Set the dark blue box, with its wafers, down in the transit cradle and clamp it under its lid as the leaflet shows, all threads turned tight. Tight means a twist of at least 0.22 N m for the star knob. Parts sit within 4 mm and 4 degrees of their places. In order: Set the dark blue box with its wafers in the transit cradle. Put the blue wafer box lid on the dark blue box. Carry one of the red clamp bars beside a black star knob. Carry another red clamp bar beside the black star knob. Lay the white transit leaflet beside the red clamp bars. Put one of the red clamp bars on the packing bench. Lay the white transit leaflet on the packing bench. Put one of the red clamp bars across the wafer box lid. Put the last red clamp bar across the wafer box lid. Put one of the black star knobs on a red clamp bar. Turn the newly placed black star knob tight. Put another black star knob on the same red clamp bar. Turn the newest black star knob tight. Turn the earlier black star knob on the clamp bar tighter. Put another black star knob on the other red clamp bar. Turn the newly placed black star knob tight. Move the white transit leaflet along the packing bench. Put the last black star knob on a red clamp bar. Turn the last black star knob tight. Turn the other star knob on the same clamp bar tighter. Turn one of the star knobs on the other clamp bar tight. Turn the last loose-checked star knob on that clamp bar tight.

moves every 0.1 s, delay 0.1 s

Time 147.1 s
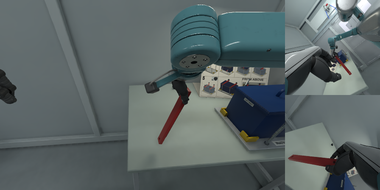C536 R530556325537593504490500599011t516530624i516567625m506545562e587513287 L433536290556582511420557482042t515485626i520418627m504439617e365539222 E500536

Lt500522497i496481497m501509467
Lt500513497m501502484
Lm500501493
Lm500501495
hold
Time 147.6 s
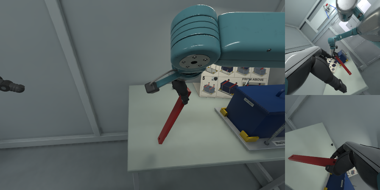C536 R530556325537593504490500599011t516530624i516567625m506545562e587513287 L433536290556582511420557482071t515512623i515395624m506457577e365539222 E500536

hold
hold
R501499500 L499499500t500498501i500501500
R506498500 L496493503500499500500t500489501i500506501
R513497500500499500500 L492486508500498501500t500484501i500511501
R517496500500498500500 L484488515500496503500t501488501i500510500
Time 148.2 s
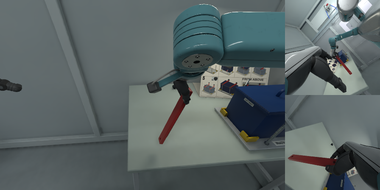C536 R533556325537593504489500599011t516530624i516567625m506545562e590513286 L431533291556582512420557481060t515505624i515403626m506456574e365538224 E500536

R519496500500497500500 L476494520499492505500t501492501
R520495499501496500500 L472501521499488508500t500498499i500507499
R521495498501494499500 L472507519499486510500t500499498i500511500
R525495496501490499500 L470513520499484510500t500494499i500511500
R528495494501486499500 L466518521499484510500t500491500i500505500
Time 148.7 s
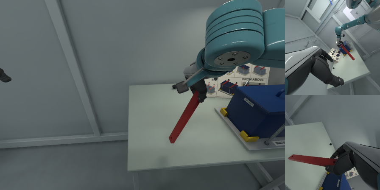C536 R543554325538592508481499598011t516530624i516567625m506545562e599515281 L418533301542588519418547466044t516496625i515417626m506456574e365538227 E500536

R529494492501483499500 L464522521499484511500t500490500i500504500
R529494491502482498500e537511467 L464525521499484511500t500499500i500504500
R529494489502481498500e536511462 L462528522499484510500t500495500i500511499m500500498
R528493487501481498500 L463529521499485510500t500499500i500501500m500500501
R526494486501481499500 L468527518499487509500t500497500i500498500m500500501
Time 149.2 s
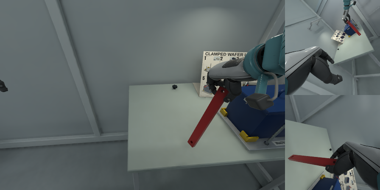C536 R560551320535590524448497585011t516530624i516567625m506545562e622522262 L396549314517595526426530440029t515486625i515428625m506457573e365539224 E500536

R524494486502481499500 L473523514499489507500t500498499
R522495485502481498500 L476521512500490506500t500498500
R519495484501480498500 L478520511500491506500
R517495483501480498500 L479521511499492506500
R515495483502481498500 L480519511499492505500
